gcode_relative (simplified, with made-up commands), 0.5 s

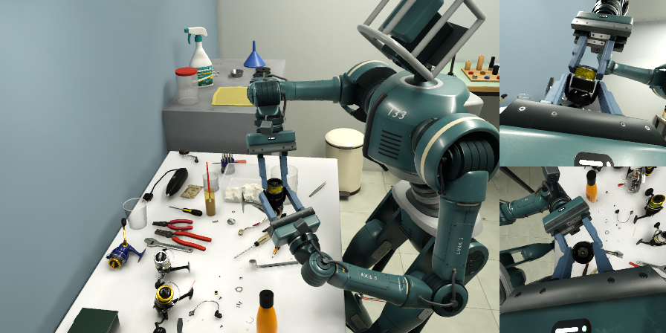R 428 69 1039, 2 41 -91, 100 -10 -2, 37. L 426 70 1008, 22 -87 45, -98 -21 8, 56. Base. Camera 691 967 1609, -19 -85 -49, -97 23 -2

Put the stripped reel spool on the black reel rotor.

T1 G91 G1 X-0.6 Y-1.2 Z9.4 A0.4 B-0.1 C0.0 S49.8
T2 G91 G1 X0.0 Y0.0 Z0.0 A0.0 B0.0 C0.0 S46.4
